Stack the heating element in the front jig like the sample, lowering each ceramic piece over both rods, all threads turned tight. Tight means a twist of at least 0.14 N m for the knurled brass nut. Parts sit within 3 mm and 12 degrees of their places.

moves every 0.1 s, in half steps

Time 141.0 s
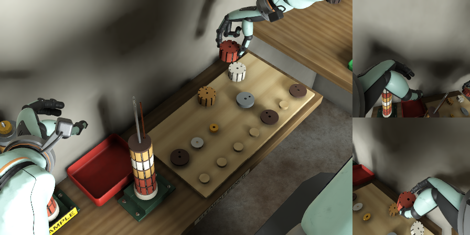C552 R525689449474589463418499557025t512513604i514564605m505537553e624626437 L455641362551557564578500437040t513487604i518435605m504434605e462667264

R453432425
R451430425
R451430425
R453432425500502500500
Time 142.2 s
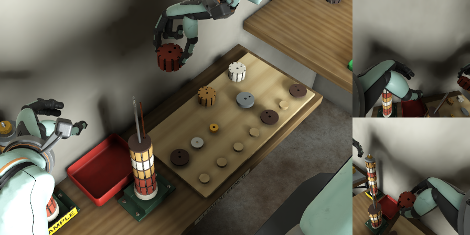C552 R492646400473589463419499559025t513513604i513564605m505537553e588612440 L455641362551557564578500437040t513487604i518435605m504434605e462667264

R450456419
R446482416
R455502428
R470512452
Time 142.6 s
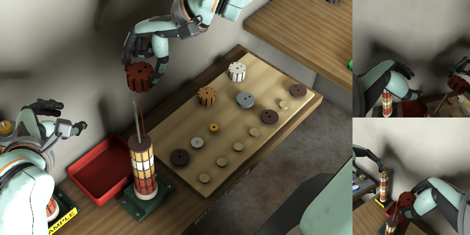C552 R480641383473589463419500559025t513513604i513564605m505537553e569608433 L455641361551557564578500437040t513487604i518435605m504434605e462667264

R487512476
R499504492
hold
hold
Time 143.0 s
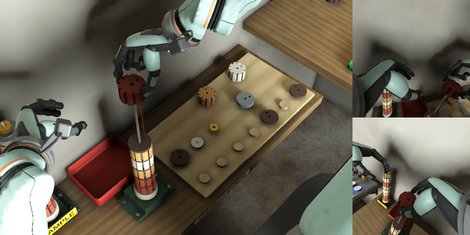C552 R478643380472589463419499559025t513513604i513564605m505537553e565609432 L455641361551557564578500437040t513487604i518435605m504434605e462667264

hold
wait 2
R504496501
hold
hold
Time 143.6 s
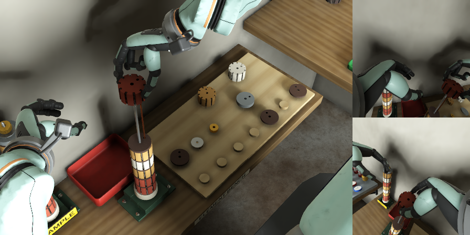C552 R478643380472589463419499559025t513513604i513564605m505537553e565609432 L455641361551557564578500437040t513487604i518435605m504434605e462667264

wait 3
R504496501
R506498503
hold
hold
R502496498
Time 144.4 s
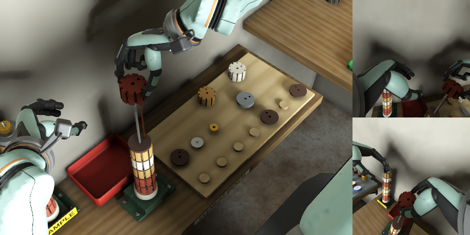C552 R479643380472589463419499559025t513513604i513564605m505537553e566610432 L455641361551557564578500437040t513487604i518435605m504434605e462667264

R502496498502502500500
R502496498502506498500
R502498498502508498500
R502502500502506500500
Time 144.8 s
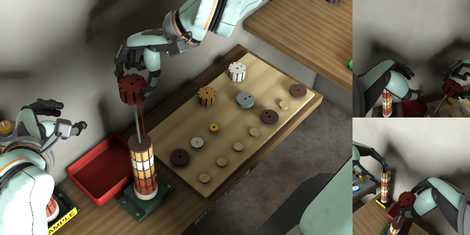C552 R478644380472589465421499562025t513513604i513564605m505537553e564608431 L455641361551557564578500437040t513487604i518435605m504434605e462667264

R502506500
R502508500
R504508501
R504506499
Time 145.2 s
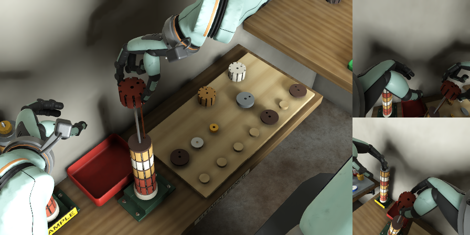C552 R478646380471589466422499563025t513513604i513564605m505537553e564610431 L455641361551557564578500437040t513487604i518435605m504434605e462667264

hold
hold
R502498500
R502510500
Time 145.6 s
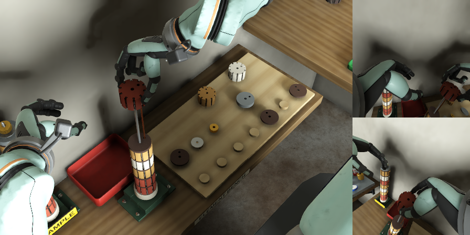C552 R478647380471589466422499563025t513513604i513564605m505537553e564610431 L455641361551557564578500437040t513487604i518435605m504434605e462667264

R504524501
R504534501
R502544500
R502570500t503518497i501484497
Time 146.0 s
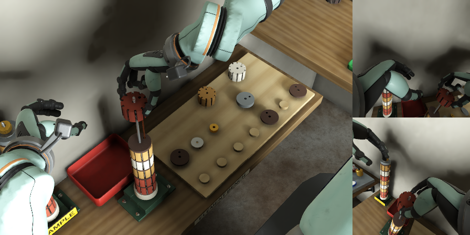C552 R478657380471589466422499562025t513513604i513564605m505537553e564616431 L455641361551557564578500437040t513487604i518435605m504434605e462667264

R502590500
R504590499
R504574499
R502548498
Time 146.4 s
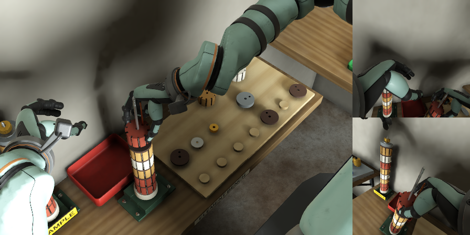C552 R478676380471589466422499562025t514513605i512564605m505537553e564630430 L455641362551557564578500437040t513487604i518435605m504434605e462667264

R502526500e501512496
Re500500498
hold
Rt500517497
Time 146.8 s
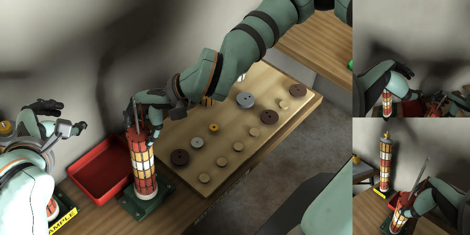C552 R478678380471589466422499562025t514513605i512564605m505537553e565632430 L455641361551557564578500437040t513487604i518435605m504434605e462667264

hold
Re500508500
R502496498e509550491
Re519596478
